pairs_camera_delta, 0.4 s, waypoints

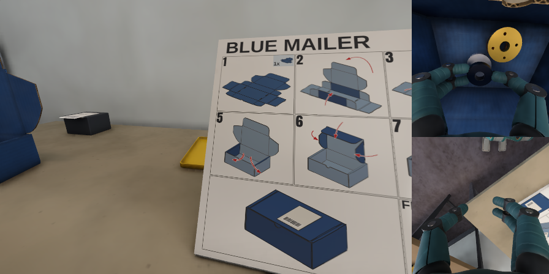R 404 76 -106, -10 92 39, -70 -34 63, 44, tips 0 -31 145, 12 30 147, -12 30 146. L -527 53 359, -1 95 30, -100 0 -2, 34, tips 0 26 129, 12 -25 130, -12 -25 130. Base. Head 46 18. Camera 982, 0 -95 -31

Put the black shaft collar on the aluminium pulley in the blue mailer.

R: position x=+0 y=+0 z=+0 grip=+1 thumb thumb_x=+0 thumb_y=+0 thumb_z=+0 index index_x=+0 index_y=+0 index_z=+0 middle middle_x=+0 middle_y=-1 middle_z=+0 | L: position x=+0 y=+24 z=+8 rotation rx=+0.0 ry=+0.5 rz=+0.2 grip=-15 thumb thumb_x=+0 thumb_y=-7 thumb_z=-3 index index_x=+0 index_y=+5 index_z=-2 middle middle_x=+0 middle_y=+7 middle_z=-2
